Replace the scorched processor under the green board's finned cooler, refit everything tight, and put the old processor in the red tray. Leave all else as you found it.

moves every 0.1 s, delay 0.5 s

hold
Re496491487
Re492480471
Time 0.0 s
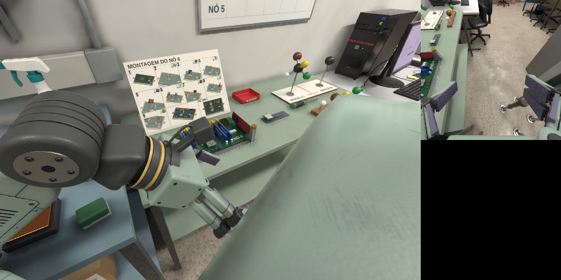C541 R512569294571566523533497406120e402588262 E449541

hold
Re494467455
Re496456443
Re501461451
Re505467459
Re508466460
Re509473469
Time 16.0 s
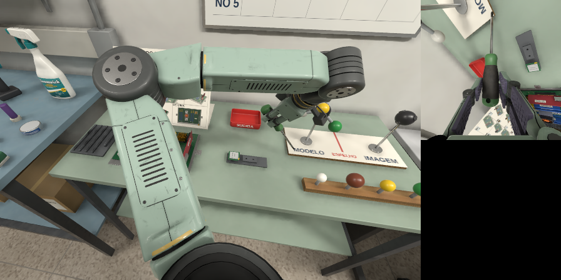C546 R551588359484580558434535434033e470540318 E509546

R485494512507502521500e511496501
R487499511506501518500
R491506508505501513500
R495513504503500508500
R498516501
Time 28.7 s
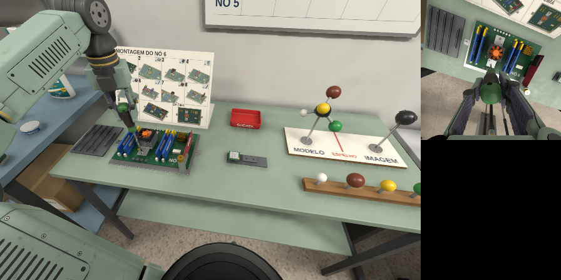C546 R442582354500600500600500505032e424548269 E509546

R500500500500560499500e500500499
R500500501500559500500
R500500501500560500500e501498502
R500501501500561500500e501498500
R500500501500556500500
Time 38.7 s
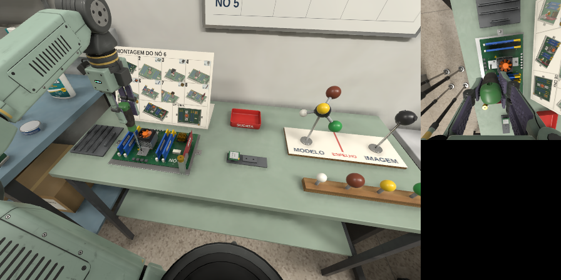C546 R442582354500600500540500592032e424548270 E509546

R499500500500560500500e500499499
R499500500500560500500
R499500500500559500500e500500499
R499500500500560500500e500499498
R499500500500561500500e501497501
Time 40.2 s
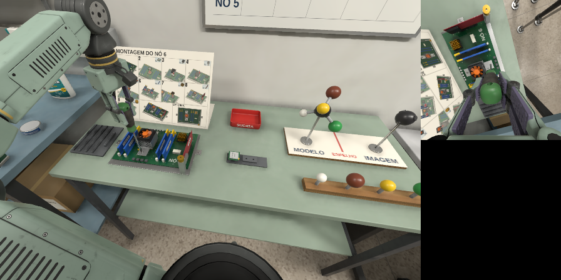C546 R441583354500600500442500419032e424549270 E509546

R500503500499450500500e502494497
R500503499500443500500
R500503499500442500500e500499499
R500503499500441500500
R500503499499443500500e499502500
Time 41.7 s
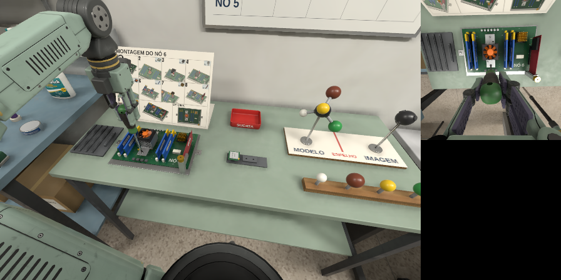C546 R442584354500600500600500490032e425543267 E509546

R501503501500442500500
R500503501500441500500e499503501
R500503501500443500500e499503501
R499503501500442500500e500500500
R499503501500442500500e500499500
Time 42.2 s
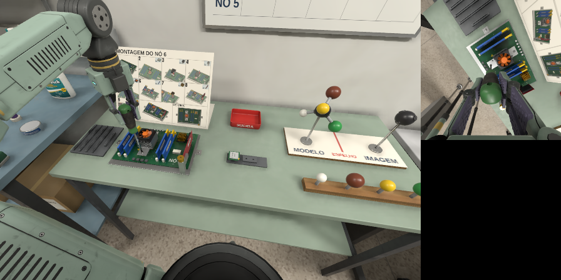C546 R442584354500600500558500582032e425543268 E509546

R499503501500446500500
R499503501500465500500e501498499
R499503500500487500500
hold
hold
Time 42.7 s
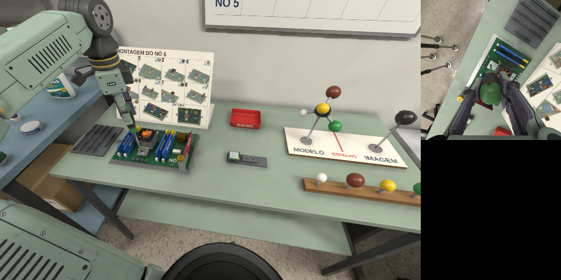C546 R442584354500600500456500590032e426543268 E509546

R500498500500519500500
R501493500500539500500
R501493500500551500500
R501496499500557500500
R500500499500560500500
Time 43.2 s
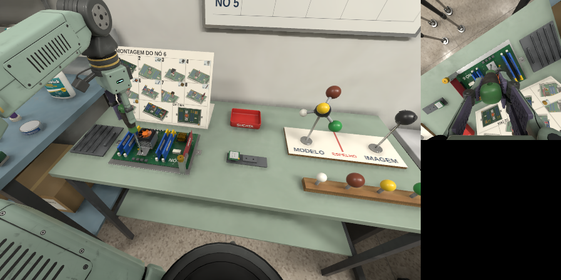C546 R442584355500600500424500565032e426542268 E509546

R500501499500561500500e498505501
R500500499500560500500
R500499499500559500500e499503501
R500501500500559500500e500499499
R500501500500559500500
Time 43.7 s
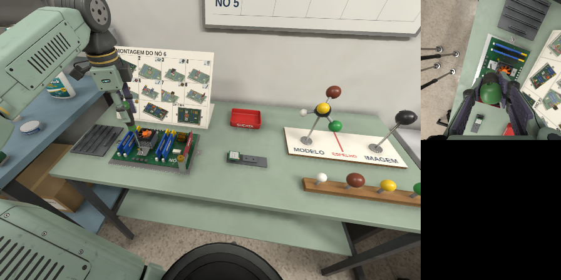C546 R442582354500600500495500600032e425546269 E509546

R500500499500560500500e501496498
R499500499500560500500
R499499499500560500500e500500499
R499500500500559499500e500499499
R499501500500559500500e500500500
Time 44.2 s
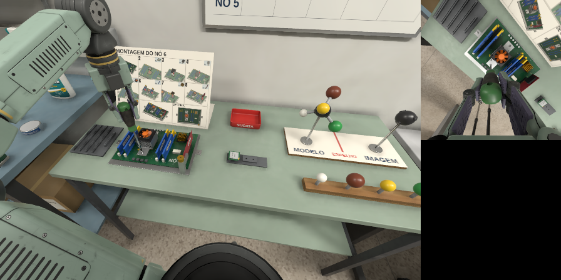C546 R442582354500600500588500547032e424549270 E509546

R499500500500559500500e501497499
R499500501500560500500
R499500501500561500500e500500501
R500501501500560500500e500499499
R500500500500559500500
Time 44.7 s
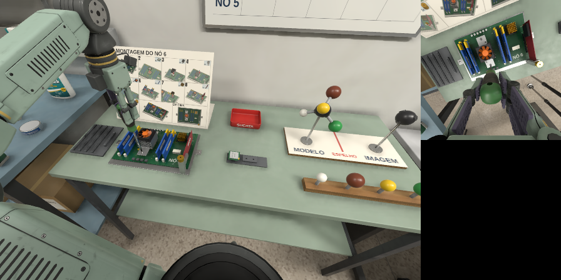C546 R442582354500600500581500441032e424548269 E509546

R500500501500560500500e501498501
R500501501500557500500
R500503500500535500500
R500507500500511500500
R500506500500493500500
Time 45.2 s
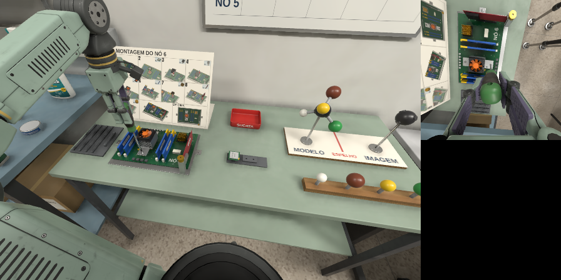C546 R441583354500600500483500401032e424548270 E509546

R500504500500481500500
R500503500499464500500e503490496
R500503500499450500500
R500503499500444500500
R500503499500442500500e501493495
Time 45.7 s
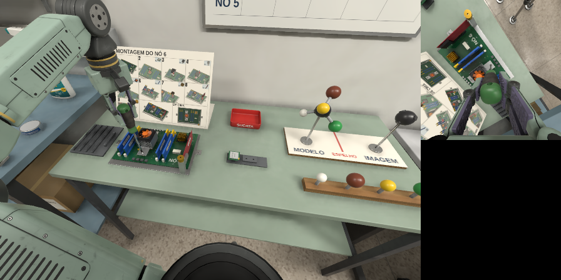C546 R441584354500600500428500431032e423550270 E509546

R500503499500442500500
R500503500499442500500e500500500
R500503499499441500500
R500503499500442500500e498505501
R501503499500443500500
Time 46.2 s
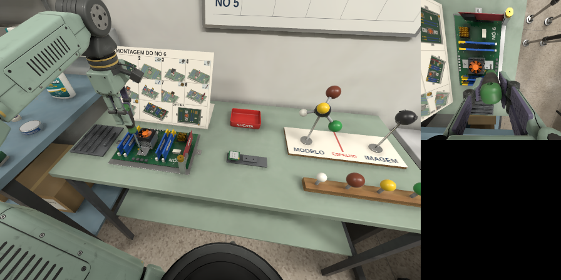C546 R441584354500600500498500400032e425545268 E509546

R501503500499442499500e501499500
R501503501499441499500e500502501
R501503501500442500500
R501503501500441500500e498504501
R501503501500442500500
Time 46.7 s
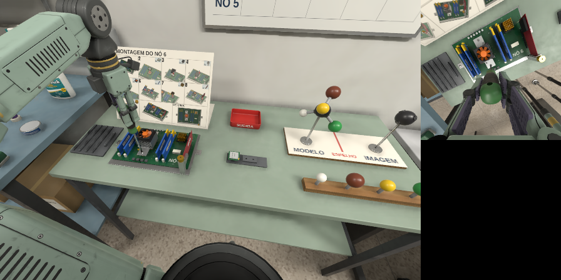C546 R442584354500600501586501449032e425544267 E509546

R500503501500443499500e499504501
R500503501500442499500e499504500
R500503501500443500500e499503501
R500503501500442500500e499502501
R500503501500443500500e500499499
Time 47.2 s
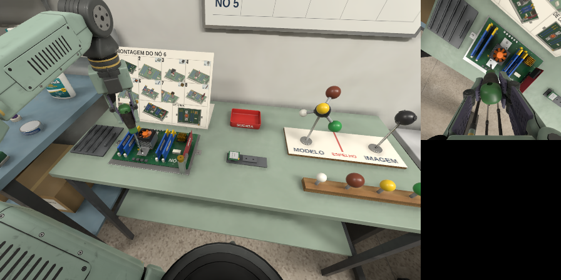C546 R442584354499600500586501551032e425544268 E509546

R499503501500443500500e501498499
R499503501500442500500e500500499
R499503501500446500500e499503500
R499503501500466500500
hold
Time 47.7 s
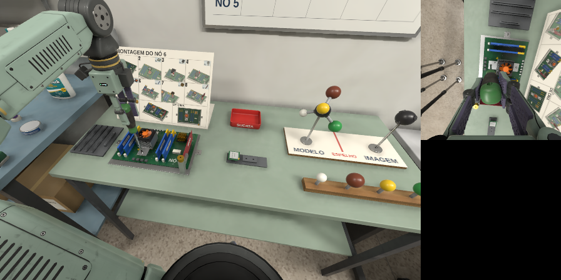C546 R442584354500600500497500600032e425544268 E509546

R500503500
hold
R500502500500502500500
R500498500500519500500
R500493500500537500500
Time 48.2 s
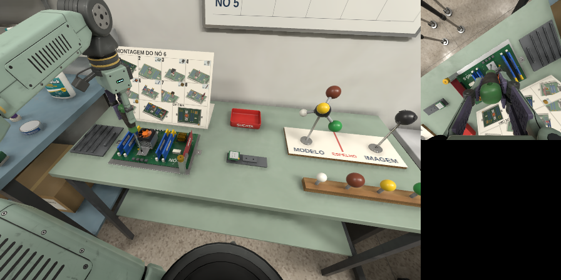C546 R442584355500600500424500565032e426543268 E509546

R500493500500549500500
R501497499500557500500
R501500499500559500500
R500500499500559500500e498504501
R500500499500559500500
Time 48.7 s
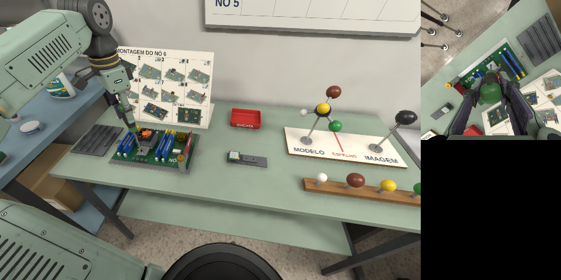C546 R442583354500600500438500579032e426544268 E509546

R500500499500559500500e500498498
R500501499500560500500e501497499
R500500499500560500500e501497498
R499500499500559500500e500499499
R499500499500561500500
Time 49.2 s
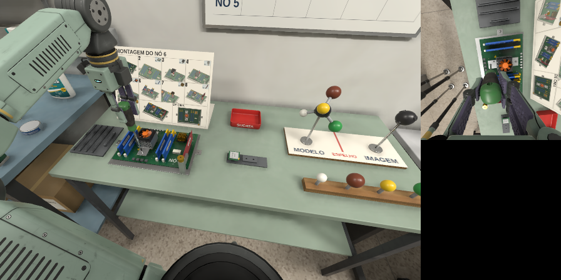C546 R442582354500600500539500592032e424549270 E509546

R499500500500561500500e500500500
R499501500500560500500
R499499500500560500500e501496499
R499500500500561500500e501497500
R499500500500560500500
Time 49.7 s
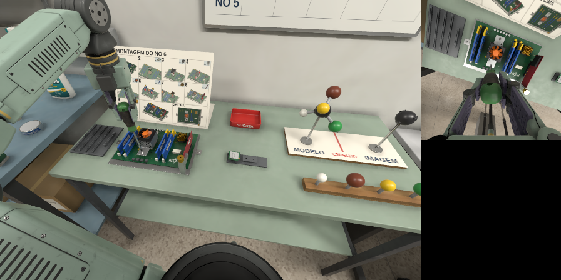C546 R442582354500600500600500505032e424548269 E509546

R499500501500560500500e500500500
R500500501500559500500
R500500501500559500500e501498501
R500501501500560500500e501498501
R500501501500556500500
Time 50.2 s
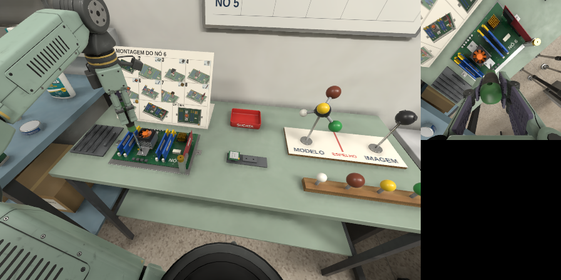C546 R441582354500600500547500412032e424548269 E509546

R500504500500535500500
R500508500
R500505500500494500500
R500503500499481500500
R500503500499464500500
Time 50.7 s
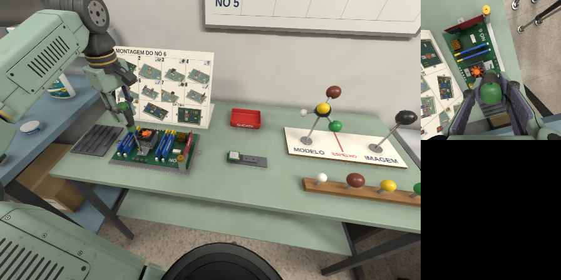C546 R441582354500600500442500418032e424549270 E509546

R500503499499450500500
R500503499500444500500e504485493
R500503499500441500500e503488495
R500503499499442500500
R500503499499442500500e502493498
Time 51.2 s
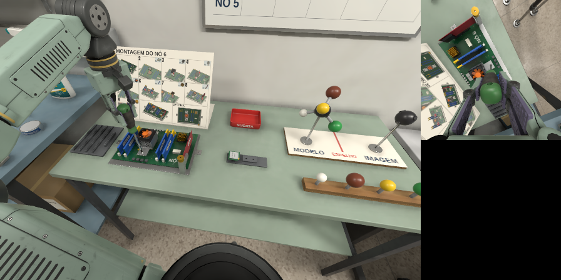C546 R441584354500600500442500419032e423551270 E509546

R500503499499442500500e500501500
R501503499499443500500
R501503500499442500500e499503501
R501503500499443500500
R501503500499441499500e499504502
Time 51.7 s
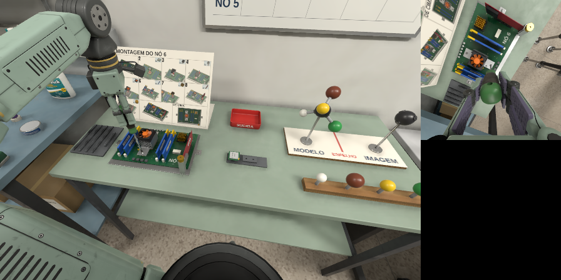C546 R441584354500600500540500408032e425544267 E509546

R501503500500441499500e499503501
R501503500500442499500e499502501
R501503501500442499500e499502501
R501503501500443500500e501499502
R501503501500442499500e499504502
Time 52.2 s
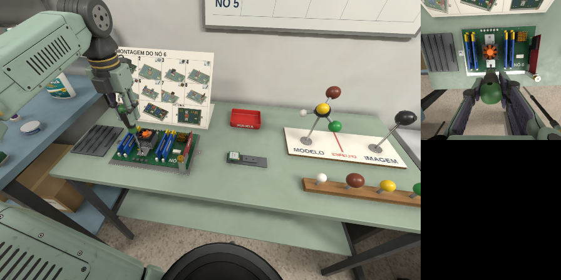C546 R442584354499600500599501489032e425543267 E509546

R500503501500442499500
R500503501500442499500e499504502
R500503501500441500500e499503501
R499503501500442500500e500500501
R499503501500441499500e500499500
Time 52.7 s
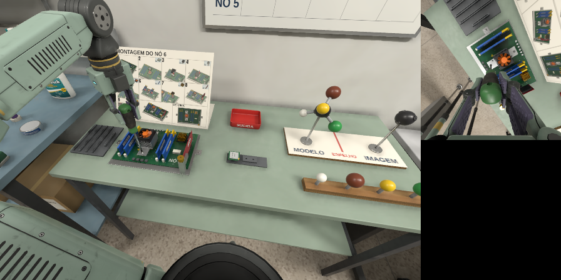C546 R442584354499600500558500582032e425543268 E509546

R499503501500446500500e501498499
R500503501500465500500
R500503500500486500500
hold
R499503500
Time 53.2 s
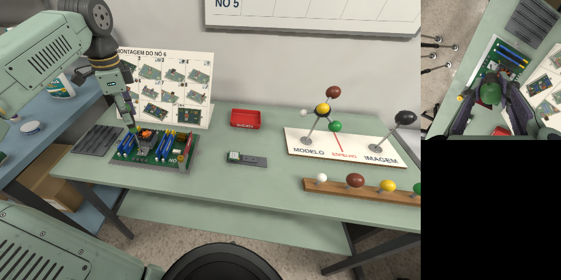C546 R442584354500600500457500590032e425544268 E509546

R499502501500503500500
R500498501499519500500
R500493500500537500500
R500493499500550500500
R500497499500556500500
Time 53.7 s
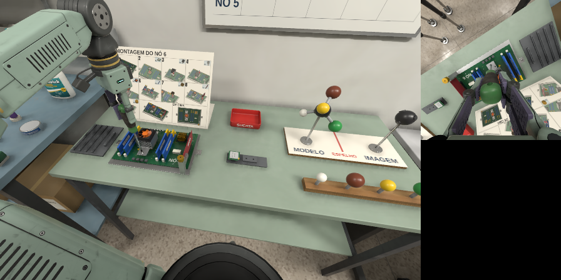C546 R442584354500600500424500565032e426542268 E509546

R501500500500560500500
R501500499500561500500e498506501
R500500499500559500500
R500500499500560500500e500499499
R500501499500560500500e500497498
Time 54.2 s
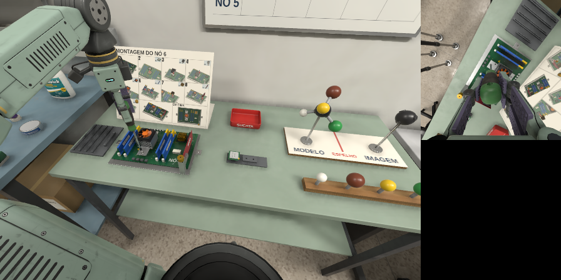C546 R442582354500600500473500596032e425545269 E509546

R500500499500560500500
R499500499500559500500e500499499
R499501500500560500500
R499499499500559500500e501497499
R499500500500561500500e500499499
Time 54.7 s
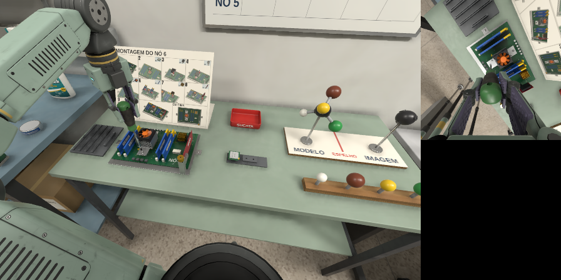C546 R442582354500600500575500566032e424548270 E509546

R499500500500560500500e499502501
R499500500500560500500e500499500
R499501501500559500500
R499500501500559500500e501497500
R500500501499559500500e502495500
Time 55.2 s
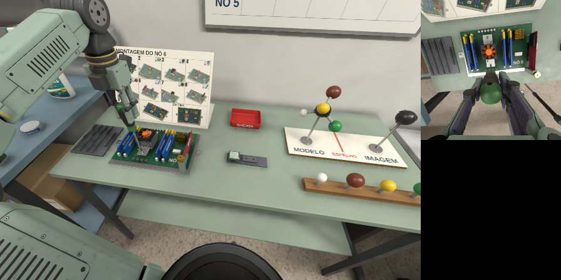C546 R442582354500600500592500461032e424548269 E509546

R500499500500561500500e500501501
R500500501500560500500e500500500
R500501501500556500500
R500504500500535500500
R500508500500511500500
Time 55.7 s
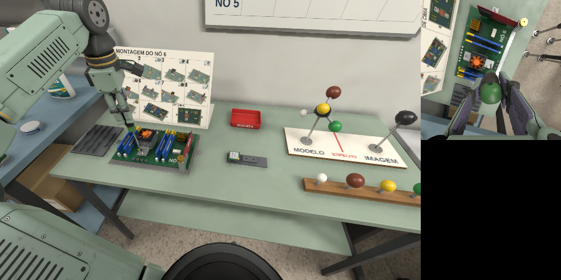C546 R441582354500600500505500400032e424549269 E509546

R500506500500493500500
R500503500500481500500
R500503500499467500500
R499503500499455500500e504487495
R500503499500450500500
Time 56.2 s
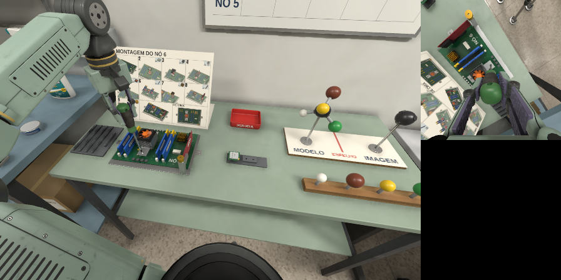C546 R441584354500600500427500432032e423550270 E509546

R500503499500448500500e502492496
R500503499499448500500
R500503499499449500500e502495498
R500503499499448500500e499503500
R501503499499447500500
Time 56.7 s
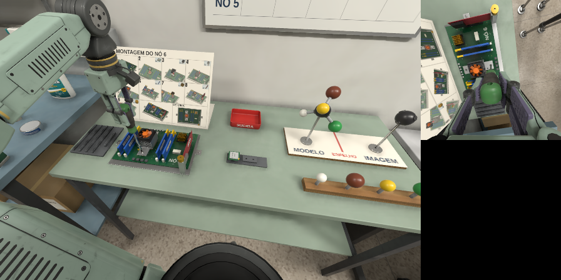C546 R441584354500600500472500404032e424547269 E509546

R501503500499447500500e500500501
R501503500499452500500e498505501
R500503500499469500500
R500504500500488500500
R500504499500497500500
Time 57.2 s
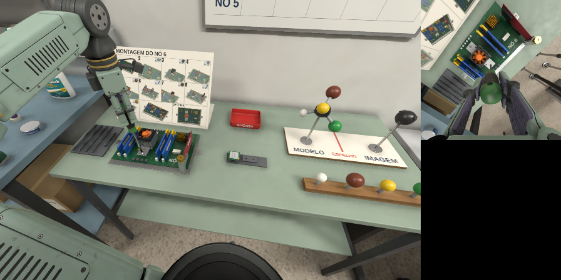C546 R441584354500600500563500422032e425544267 E509546

hold
R500503500499496499500
R500503501499478499500e501500502
R501503501499458500500e500504503
R501503501499448500500
